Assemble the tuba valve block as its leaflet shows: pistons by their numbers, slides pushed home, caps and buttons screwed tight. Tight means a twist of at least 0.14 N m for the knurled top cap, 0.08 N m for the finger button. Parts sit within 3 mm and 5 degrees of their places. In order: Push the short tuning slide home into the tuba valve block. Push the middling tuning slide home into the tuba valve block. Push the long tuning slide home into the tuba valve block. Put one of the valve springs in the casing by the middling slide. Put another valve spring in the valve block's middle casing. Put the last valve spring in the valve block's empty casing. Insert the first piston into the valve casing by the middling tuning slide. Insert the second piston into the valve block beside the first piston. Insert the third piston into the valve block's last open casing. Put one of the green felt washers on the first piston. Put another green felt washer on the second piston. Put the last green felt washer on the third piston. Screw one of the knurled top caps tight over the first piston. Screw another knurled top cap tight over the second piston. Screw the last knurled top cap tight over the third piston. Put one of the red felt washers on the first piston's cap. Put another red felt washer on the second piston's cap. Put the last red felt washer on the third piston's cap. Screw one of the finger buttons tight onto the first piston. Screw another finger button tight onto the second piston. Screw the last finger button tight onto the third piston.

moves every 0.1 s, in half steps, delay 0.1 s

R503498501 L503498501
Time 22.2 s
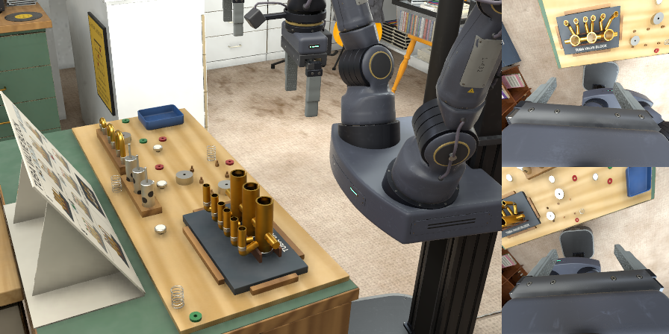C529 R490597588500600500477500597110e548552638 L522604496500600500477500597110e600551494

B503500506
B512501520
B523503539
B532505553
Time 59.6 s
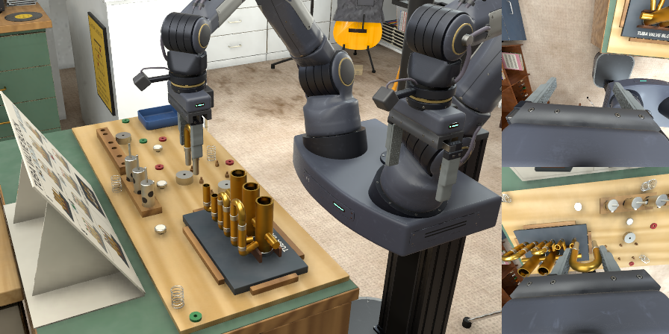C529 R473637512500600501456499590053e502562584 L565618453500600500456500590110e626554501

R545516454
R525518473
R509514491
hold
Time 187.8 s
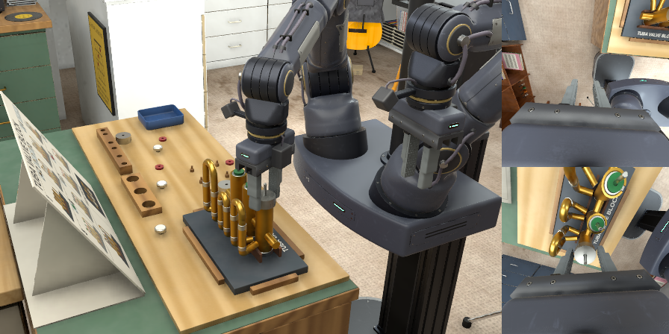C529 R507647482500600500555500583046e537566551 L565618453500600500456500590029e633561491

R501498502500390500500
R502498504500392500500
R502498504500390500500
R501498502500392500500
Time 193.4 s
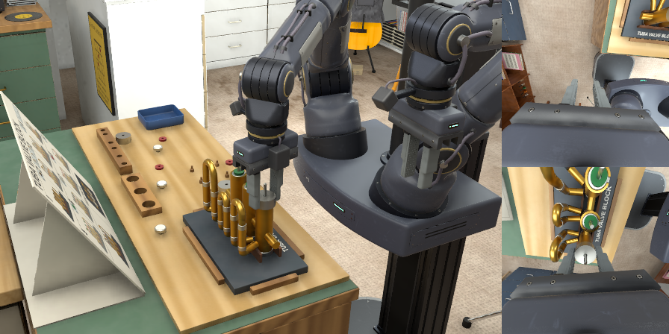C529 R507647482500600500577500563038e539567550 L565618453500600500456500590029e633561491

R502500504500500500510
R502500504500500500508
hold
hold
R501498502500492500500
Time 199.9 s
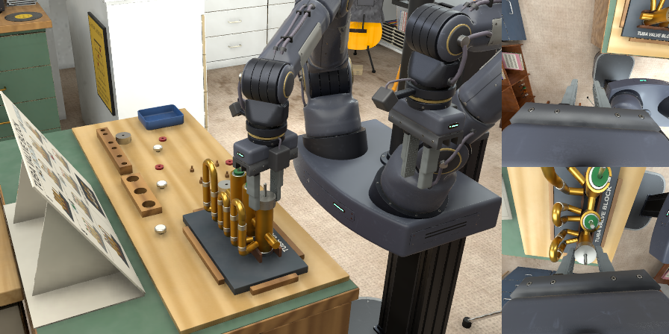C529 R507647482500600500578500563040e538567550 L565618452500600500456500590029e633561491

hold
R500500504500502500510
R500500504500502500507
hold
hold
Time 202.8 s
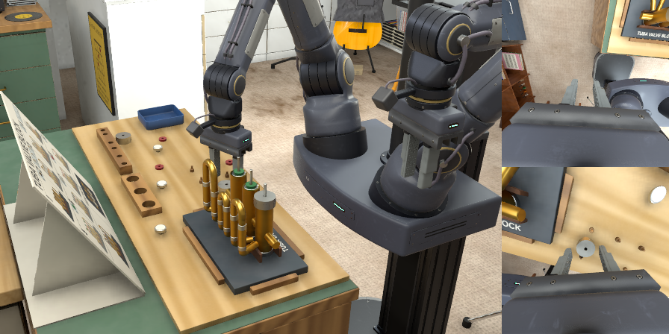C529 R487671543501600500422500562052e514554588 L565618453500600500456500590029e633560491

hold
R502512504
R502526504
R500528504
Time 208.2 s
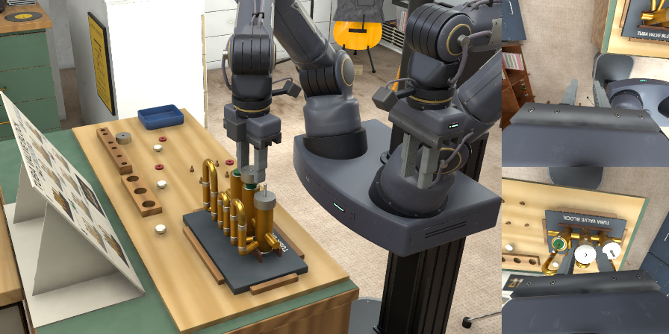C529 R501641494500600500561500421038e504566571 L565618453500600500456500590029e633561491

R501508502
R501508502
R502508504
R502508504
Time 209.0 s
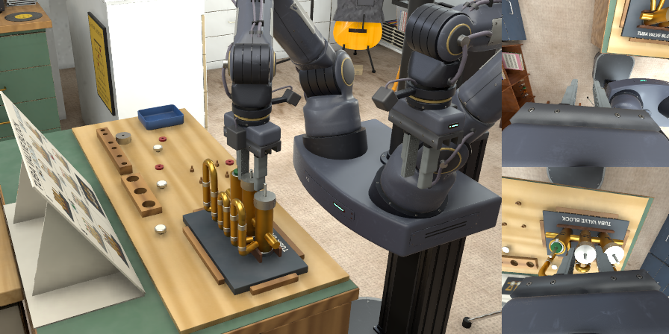C529 R501645494500600500561500421038e503567570 L565618453500600500456500590029e633561491

hold
R501502502
hold
hold
R501500502498538501500
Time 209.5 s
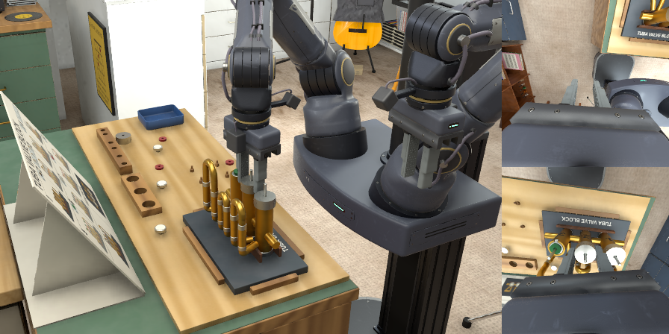C529 R501646494500600501561500421038e503568570 L565618453500600500456500590029e633561491

R501500502498578501500
R501500502500602500500
R501500502500610500500
R501500502498610501500
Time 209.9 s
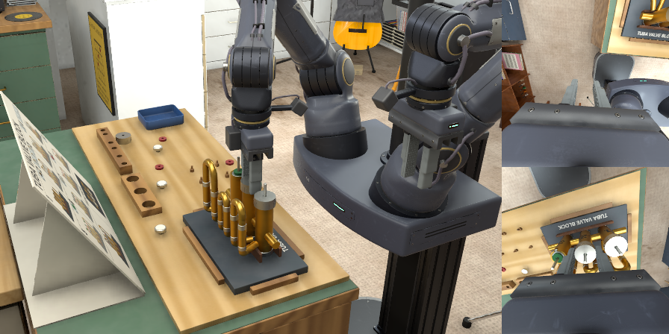C529 R501646494500600500520500402038e506566569 L565618453500600500456500590029e633561491

R501500502500614500500
R501500502500612500500
R501500502501612502500
R501500502500612500500
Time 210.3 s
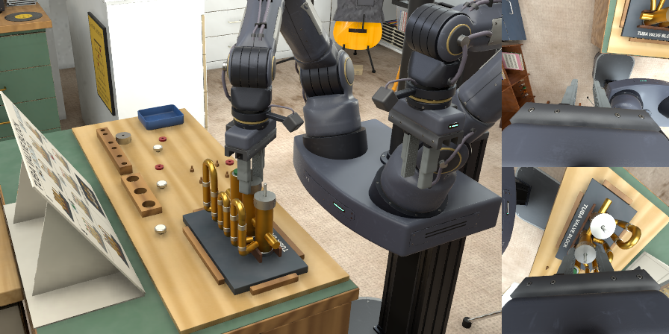C529 R501646494500600500443500418038e512563568 L565618453500600500456500590029e633561491

R501500502500610500500
R501500502500612500500e536490488
R501500502500614500500
R501500502500610500500
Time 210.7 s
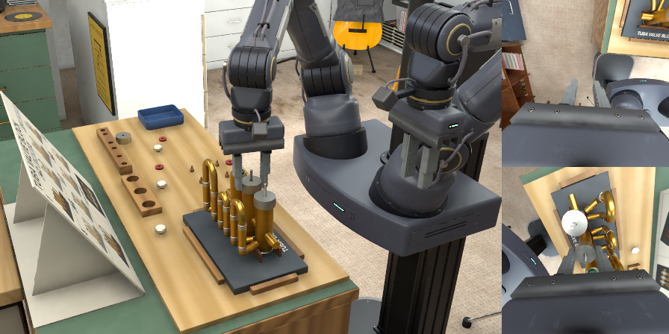C529 R501646494500600500401500486038e519561566 L565618453500600500456500590029e633561491

R501500502500610500500
R501500502500612500500
R501500502500612500500
R501500502500612500500
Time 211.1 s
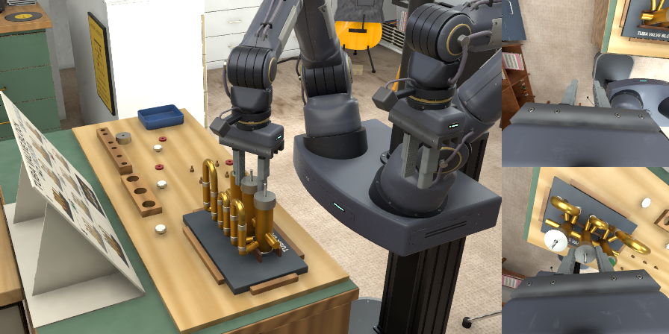C529 R501646494500600500421500562038e525560563 L565618453500600500456500590029e633560491

R501500502501610502500
R501500502501610502500
R501500502500610500500
R501500502500612500500e540506482
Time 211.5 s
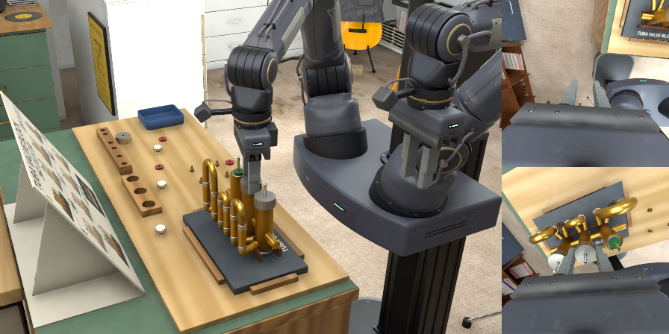C529 R501646494500600500491500600038e532560561 L565618453500600500456500590029e633560491

R501500502500612500500
R501500502500604500500
R501500502500592500500
R501500502500558500500
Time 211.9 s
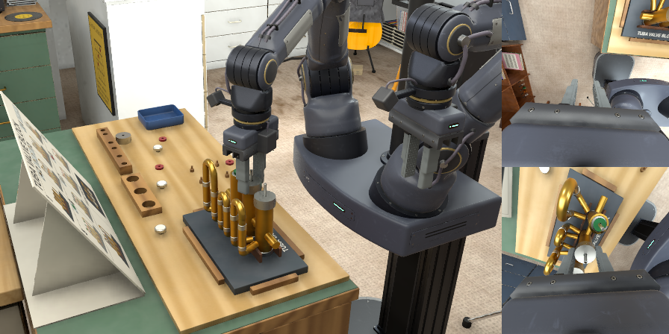C529 R501646494500600500565500576038e539561557 L565618453500600500456500590029e633561491

hold
hold
R501500502498500501500
hold
R501500502500500500500
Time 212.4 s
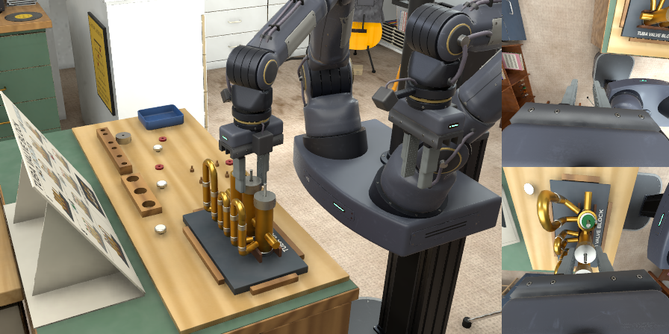C529 R501646494500600500582500557038e542562556 L565618453500600500456500590029e633561491

hold
hold
R501500502500500500510
R501500502500500500508
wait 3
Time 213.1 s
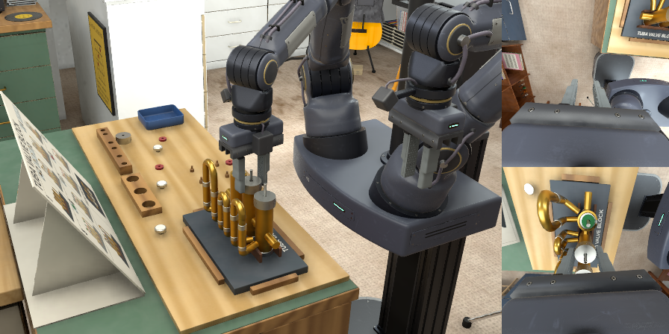C529 R501646494500600500582500557047e542562556 L565618453500600500456500590029e633561491

hold
R502498504500494500500
R502498504500458500500
R502498504500418500500
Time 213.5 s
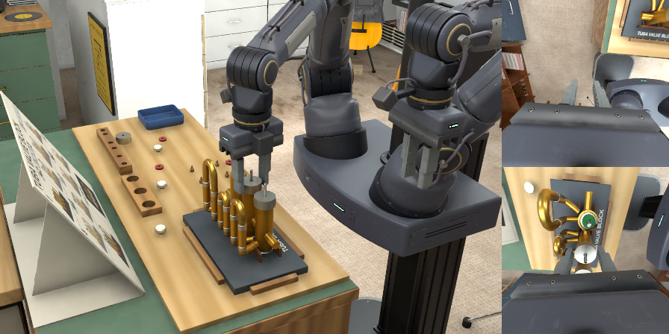C529 R501646494500600500580500561046e541562556 L565618453500600500456500590029e633561491

R499498503498396501500
R499500503500392500500
R502498504500390500500
R501498502500388500500
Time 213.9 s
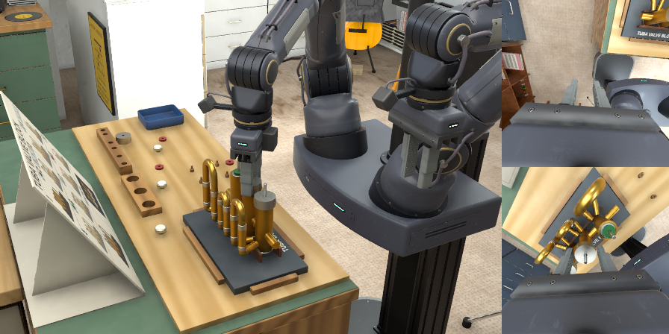C529 R501647494500600500517500599046e535560559 L565618453500600500456500590029e633561491

R501498502500392500500
R501500502500390500500
R502498504500390500500
R502498504500388500500e472502510
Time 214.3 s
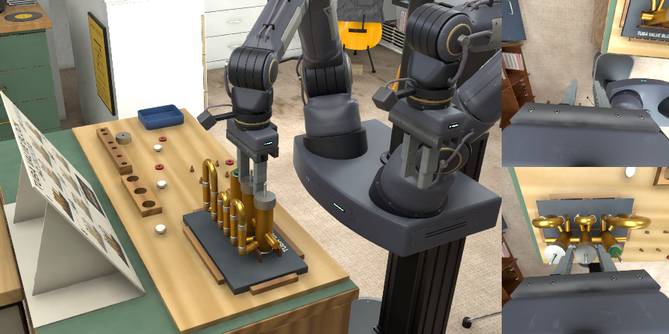C529 R501647494500600500441500581046e528560562 L565618453500600500456500590029e633561491

R502498504500390500500
R501500502500390500500
R501500502500390500500
R501498502500392500500
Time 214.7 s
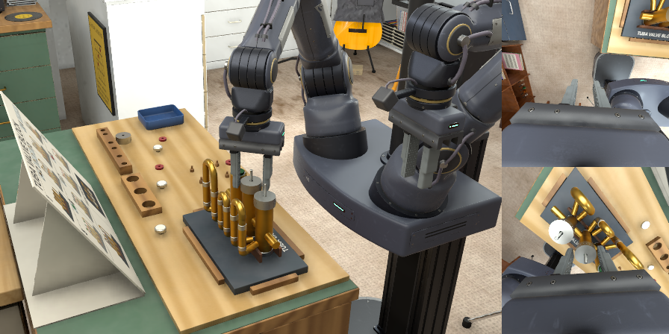C529 R501646494500600500401500513046e522561565 L565618453500600500456500590029e633561491

R502498504500392500500
R502498504500388500500
R502498504500390500500
R501498502500390500500
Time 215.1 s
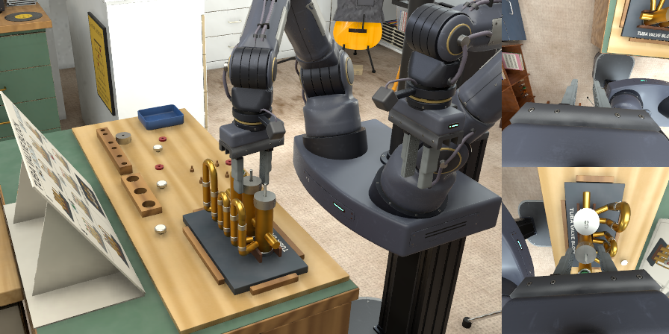C529 R501646494500600500422500438046e515562567 L565618453500600500456500590029e633561491

R499500503500390500500
R499500503500390500500e476510504
R501500502500392500500
R503498503500394500500
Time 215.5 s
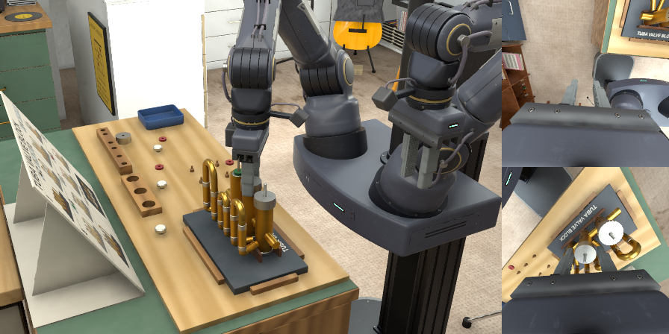C529 R501646494500600500490500400046e509564569 L565618453500600500456500590029e633561491

R502498504500404500500
R499498503500420500500
R501500502498444501500
R502500504498466501485
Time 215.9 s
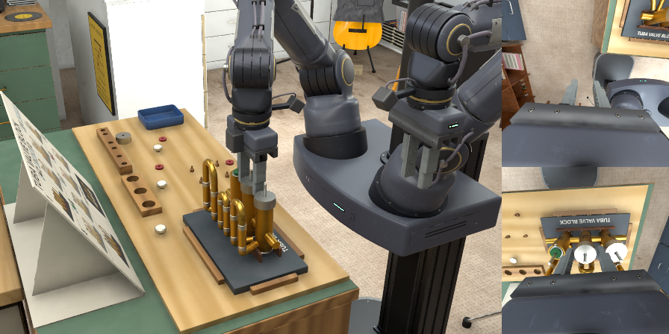C529 R501646494500600500553500415046e504567569 L565618453500600500456500590029e633561491

R502498504500484500500
hold
hold
hold
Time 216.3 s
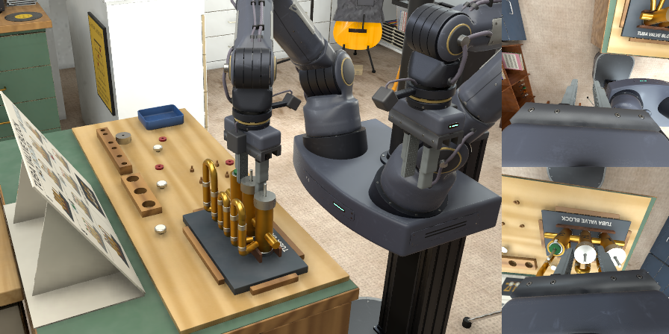C529 R501646494500600500562500421039e503568570 L565618453500600500456500590029e633561491

hold
R501498502500508500500
R501498502500540500500
R501500502500574500504
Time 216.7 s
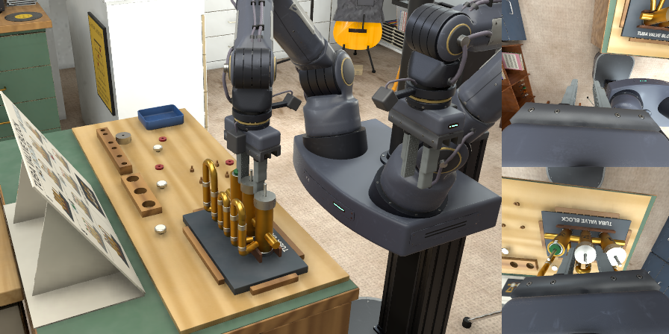C529 R501646494500600500557500418038e503567570 L565618453500600500456500590029e633561491

R501500502500598500500
R501500502498610501500
R501500502498610501500
R501500502500610500500
